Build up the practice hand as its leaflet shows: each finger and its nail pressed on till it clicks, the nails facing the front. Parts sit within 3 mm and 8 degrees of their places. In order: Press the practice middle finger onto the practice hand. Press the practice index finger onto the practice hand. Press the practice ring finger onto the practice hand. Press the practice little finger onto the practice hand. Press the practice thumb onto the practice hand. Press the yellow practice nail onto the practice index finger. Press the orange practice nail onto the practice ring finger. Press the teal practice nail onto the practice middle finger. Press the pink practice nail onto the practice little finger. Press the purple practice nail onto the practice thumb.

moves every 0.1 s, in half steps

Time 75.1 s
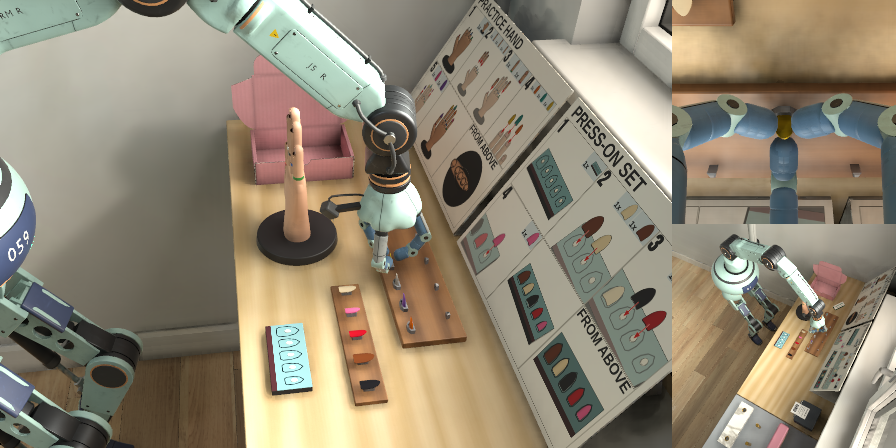C539 R526681450508600501536496593010t500487633i512506633m489506633e450570452

Rt500505500i495497500m505497500
Rt500505500i495497500m505497500
Rt500505500i495497500m505497500
Rt500501499i498499499m501499499
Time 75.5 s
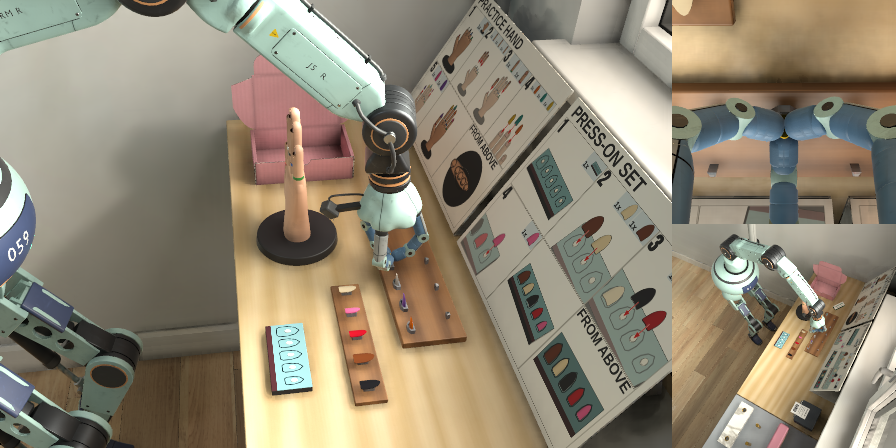C539 R526681450508600501536496593002t500491634i508505634m492504634e450570452

R500494500i498499497m502499497
R500484500i498499497m502499497
R500468500
R500456500
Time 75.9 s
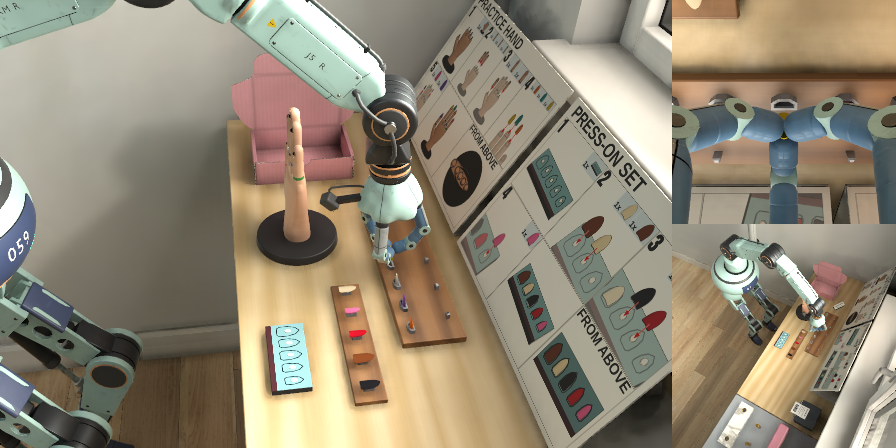C539 R526676450508600501536496593003t500491633i508504633m492504633e449567452

R500454500
R502456500
R500474500
R500490500
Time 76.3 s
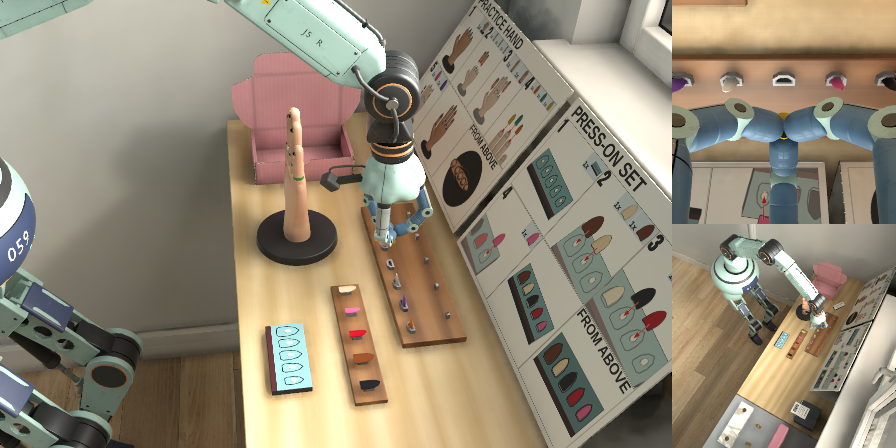C539 R526669450508600501536496593003t500491633i508504633m492504633e446562452

hold
hold
R495476503500500498500
R488446508501500496500
R480420514501500494500
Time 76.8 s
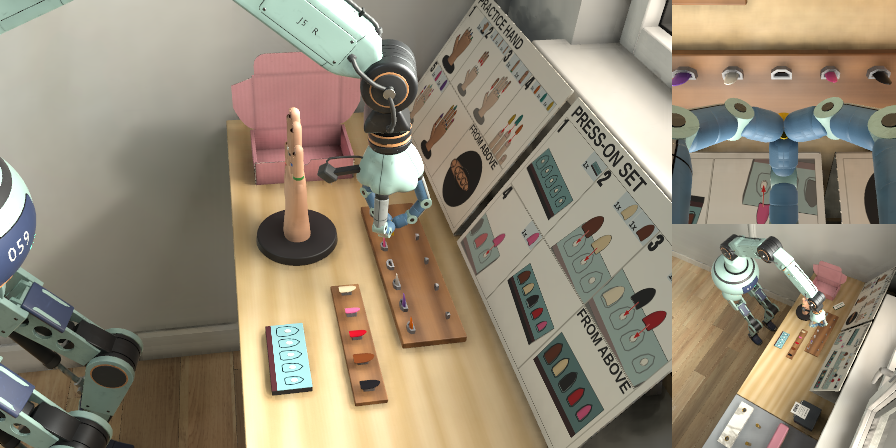C539 R525663451510599502536495593003t500491633i508504633m492504633e444557452

R476406515501500494500
R476400517501500494500
R476402517501500494500
R474400517501500494500
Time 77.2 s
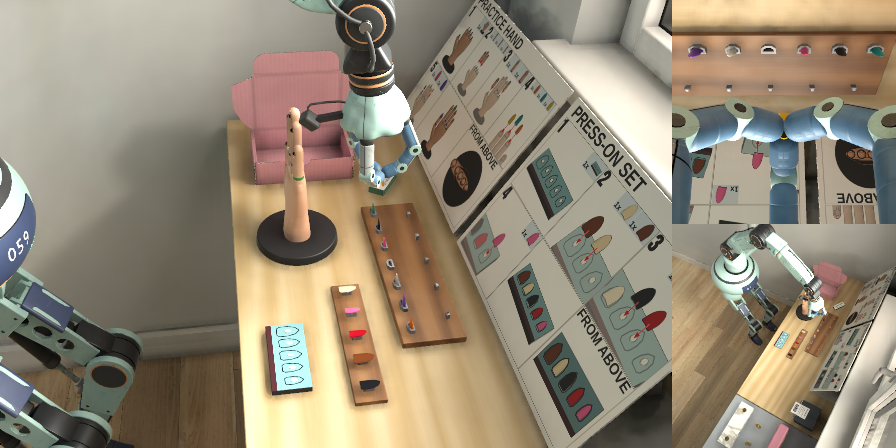C539 R519642455515599503536492593003t500491633i508504633m492504633e433541454

R469404518501500496500
R462414524501500496500
R452426530501500494500
R447448535
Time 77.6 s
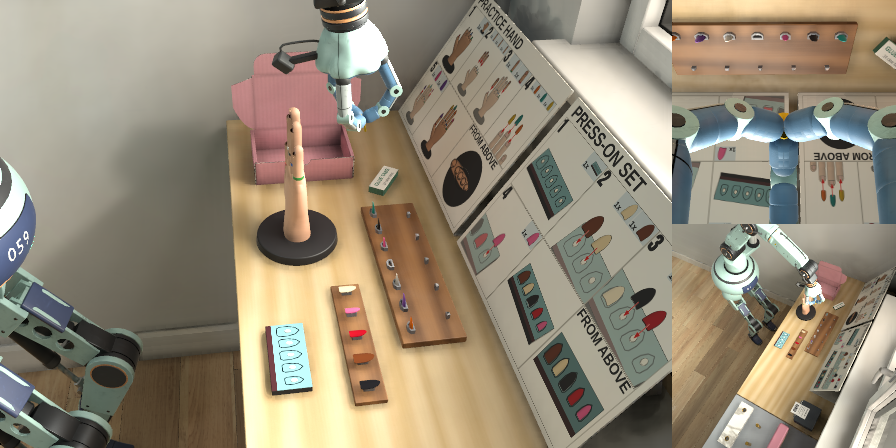C539 R511623460520598503535490593003t500491633i508504633m492504633e419528455

R442464538
R440482540
R435490541
R435496541
